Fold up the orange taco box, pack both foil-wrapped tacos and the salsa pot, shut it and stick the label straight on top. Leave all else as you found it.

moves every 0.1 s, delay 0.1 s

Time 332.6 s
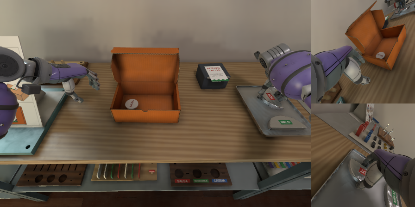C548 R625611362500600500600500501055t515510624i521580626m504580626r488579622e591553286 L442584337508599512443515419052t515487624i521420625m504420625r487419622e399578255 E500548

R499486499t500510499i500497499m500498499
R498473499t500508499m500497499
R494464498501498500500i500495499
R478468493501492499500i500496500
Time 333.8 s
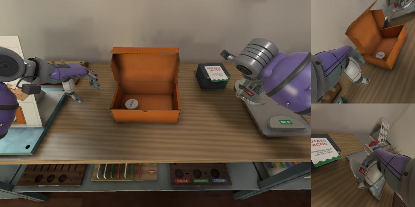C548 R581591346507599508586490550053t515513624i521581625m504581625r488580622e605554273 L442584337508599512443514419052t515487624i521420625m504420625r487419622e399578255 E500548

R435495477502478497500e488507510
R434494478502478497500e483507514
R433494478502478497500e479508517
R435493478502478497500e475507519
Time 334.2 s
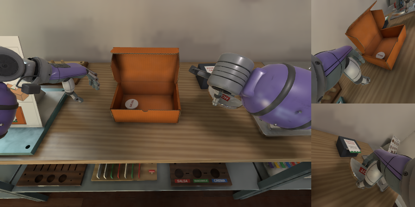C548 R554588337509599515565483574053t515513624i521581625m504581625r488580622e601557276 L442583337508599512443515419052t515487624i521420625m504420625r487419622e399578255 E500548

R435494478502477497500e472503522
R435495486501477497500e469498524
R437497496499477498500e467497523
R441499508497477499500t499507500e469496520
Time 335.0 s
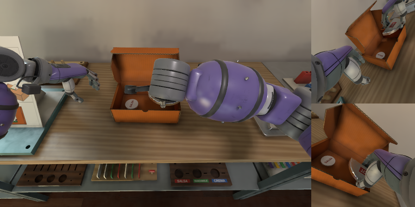C548 R504587337503599515506485599053t515513625i521580625m504581625r488580622e576556293 L442584337508599512443514419052t515487624i521420625m504420625r487419622e399578255 E500548

R487500509
R499500502500499501500
hold
R501501501
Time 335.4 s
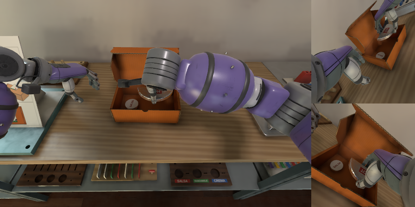C548 R498587340500599512497488599053t515513625i521580625m504581625r488580622e572555295 L442583337508599512443515419052t515487624i521420625m504420625r487419622e399578255 E500548

R501512507496500500500
R501526515491500500500
R501534517490500501500
R501534513494500501500
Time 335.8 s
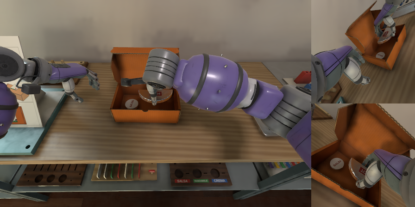C548 R498594344500600504497496600053t515513625i521580625m504581625r488580622e571557294 L442583337508599512443515419052t515487624i521420625m504420625r487419622e399578255 E500548

R500534508498500500500
R500533505e497511496
R500526503500500500500
R501516501t500506499i500497500
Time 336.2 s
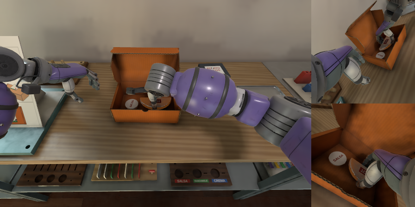C548 R498608347500600500496500600053t515513625i521580625m504581625r488580622e569562293 L442583337508599512443514419052t515487624i521420625m504420625r487419622e399578255 E500548

R500507500t500503500i500499500m500499500
Rt500499500i500501500m500501500r500501500
R500499500t500499500i500501500
Rt500498500i500502500m500502500r500502500
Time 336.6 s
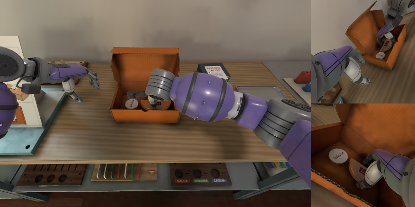C548 R498611347500600500496500600055t515511625i521581625m504581625r488581622e569564292 L442583337508599512443515419052t515487624i521420625m504420625r487419622e399578255 E500548

Rt500498500i500503500m500503500r500503500
Rt500496500i500504500m500504500r500505500
hold
R500499500i500502500m500502500r500503500
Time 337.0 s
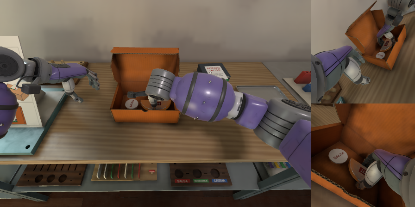C548 R498610347500600500496500600061t515509625i521585625m504585625r488585622e569563292 L442583337508599512443515419052t515487624i521420625m504420625r487419622e399578255 E500548

R500492500
R500483500
R500470497
R500462493501500500500t500499500i500502500m500502500r500502500
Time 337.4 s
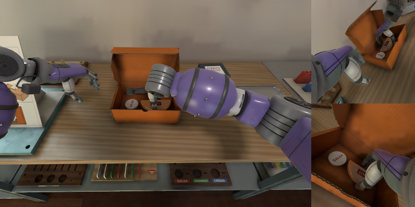C548 R498606347500600500496500600064t515507625i521586625m504586625r488587622e569562293 L442583337508599512443515419052t515487624i521420625m504420625r487419622e399578255 E500548

R504456483506499500500e512483503
R511457473512498500500
R529469467513496500500
R547485465509494501500
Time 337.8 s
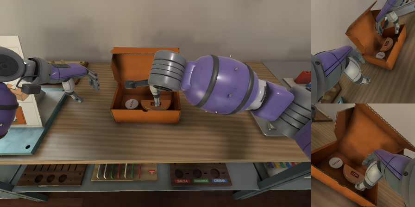C548 R501588340499599512494488599066t515506625i521588625m504588625r488588622e575556293 L442584337508599512443515419052t515487624i521420625m504420625r487419622e399578255 E500548

R560495468506493501500e570492458
R565499473504494501500
R566502482501497500500
R567504491498499499500
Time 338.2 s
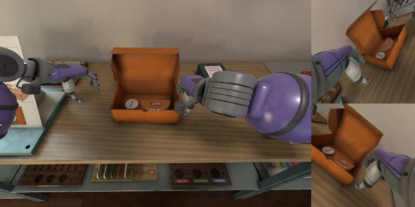C548 R526586328496598521486479597066t515506625i521588625m504588625r488589622e601553277 L442584337508599512443515419052t515487624i521420625m504420625r487419622e399578255 E500548

R569506497496501499500
R570507500495503500500
R570506502495504500500
R568506502495503500500
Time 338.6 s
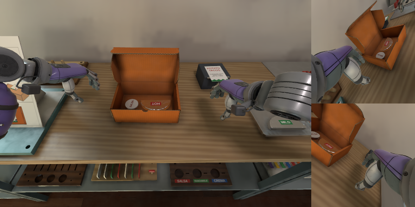C548 R555588326497599515488484598066t515506625i521588625m504588625r488589622e620544253 L442584337508599512443515419052t515487624i521420625m504420625r487419622e399578255 E500548

R568506501495503499500
R567506501495503499500
R568506502495504499500
R569507502495504500500
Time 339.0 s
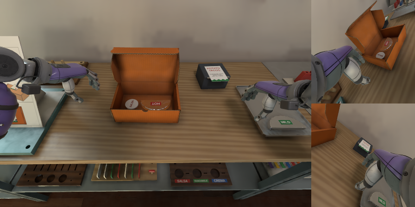C548 R584591327499600508492492599066t515506625i521588625m504588625r488589622e626534237 L442584337508599512443515419052t515487624i521420625m504420625r487419622e399578255 E500548

R568506501496503500500
R568507501496503499500
R555515501496503499500
R540524501497502499500
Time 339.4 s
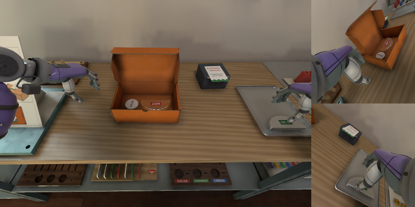C548 R612594328499600502497498600066t515506625i521588625m504588625r488589622e627530231 L442584337508599512443515419052t515487624i521420625m504420625r487419622e399578255 E500548

R522522500
R509510500
hold
hold
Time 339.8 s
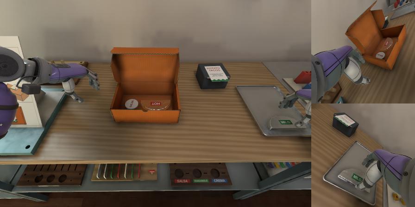C548 R620600328500600500498500600066t515506625i521588625m504588625r488589622e626532232 L442584337508599512443515419052t515487624i521420625m504420625r487419622e399578255 E500548

hold
hold
R500510500500499500500
R500520500
R499523500500499500500
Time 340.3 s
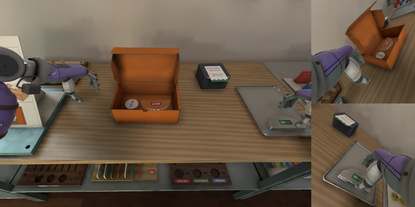C548 R620601328500600500498500600066t515506625i521588625m504588625r488589622e626532232 L442584337508599512443515419052t515487624i521420625m504420625r487419622e399578255 E500548

R500518500t500502500i500497500m500497500r500497500
R500513500t500504500i500495500m500495500r500495500
R500509500i500495500
Rt500504500i500495500m500495500r500495500
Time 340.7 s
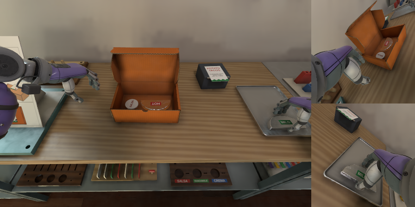C548 R620609328500600500497500600063t515508625i521585625m504585625r488586622e626535234 L442584337508599512443515419052t515487624i521420625m504420625r487419622e399578255 E500548

Rt500504500i500495500m500495500r500495500
Rt500504500i500495500m500495500r500495500
Rt500499500i500499500m501500500r500495500
Rt501504500i500499500m501500500r500496500
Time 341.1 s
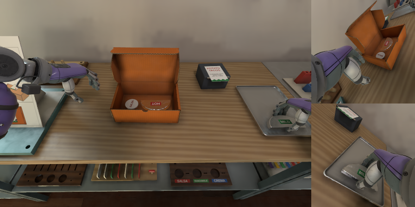C548 R620610328500600500497500600055t515510625i521580625m504580625r488580622e626535234 L442584337508599512443515419052t515487624i521420625m504420625r487419622e399578255 E500548

R500495500t501508500i500497500m500499500
R500487500
R498472500i500496499m500497499r500498500
R493462500t499507499i500495499m500496499
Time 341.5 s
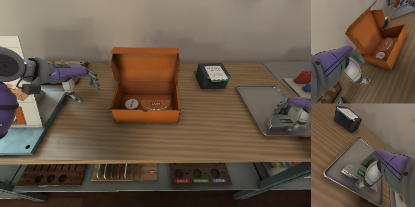C548 R620608328500600500497500600053t515512625i521580626m504580626r488577622e626534234 L442584337508599512443514419052t515487624i521420625m504420625r487419622e399578255 E500548

R473464500502499500500
R451475499503497501500i500496500
R436485499504497501500t500508499m500498500
R432490499504497501500
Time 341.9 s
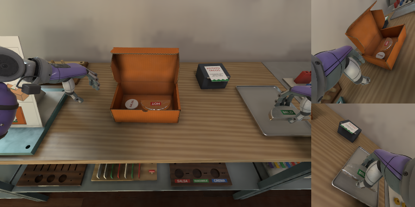C548 R609595327500600503495497600052t515512624i521579625m504579625r487576622e626531231 L442584337508599512443514419052t515487624i521420625m504420625r487419622e399578255 E500548

R430493499505497501500
R431493499505497501500
R431493499504497501500
R430492499504497501500e490523536
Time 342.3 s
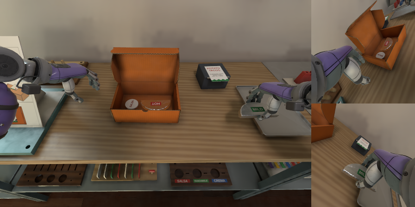C548 R580591327499600509491491599052t515512624i521579625m504580625r487576622e626535237 L442584337508599512443514419052t515487624i521420625m504420625r487419622e399578255 E500548

R431493499505497501500
R431492499505497501500
R430493498504497501500
R430493500504497500500
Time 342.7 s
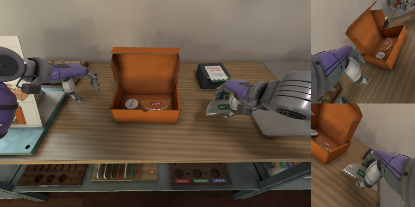C548 R551588327497599516487484598052t515512624i521579625m504580625r487576622e619546253 L442583337508599512443514419052t515487624i521420625m504420625r487419622e399578255 E500548

R433495505e452526556
R436497511501501500500e446521554
R440499518498504500500e440516550
R444502524496506500500e437510544
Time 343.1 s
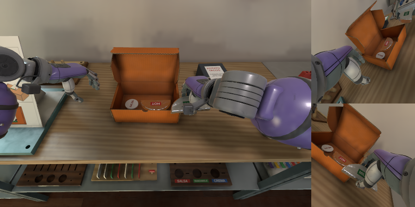C548 R526586328497598520485480597052t515512624i521579625m504580625r487576622e600558276 L442583337508599512443514419052t515487624i521420625m504420625r487419622e399578255 E500548

R447502528495507499500e436503538
R452503527495506499500e441500529
R470501517497504500500
hold
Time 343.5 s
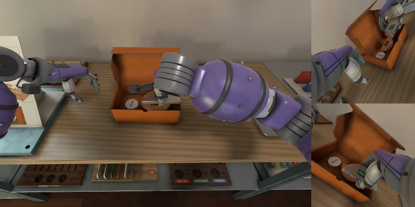C548 R501586339500599513495487599052t515512624i521579625m504580625r487576622e575560292 L442583337508599512443514419052t515487624i521420625m504420625r487419622e399578255 E500548

R500500500
hold
R500502502499500500500
R500511511494500500500
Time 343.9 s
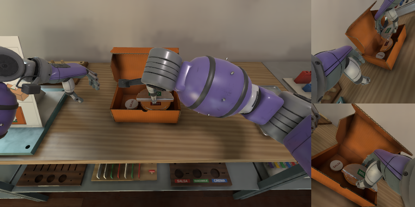C548 R498587340500599512496488599052t515512624i521579625m504580625r487576622e571560293 L442583337508599512443514419052t515487624i521420625m504420625r487419622e399578255 E500548

R501520519489500500500t499507500r500498499
R501527518491500500500
R501529511496500500500
R500530505
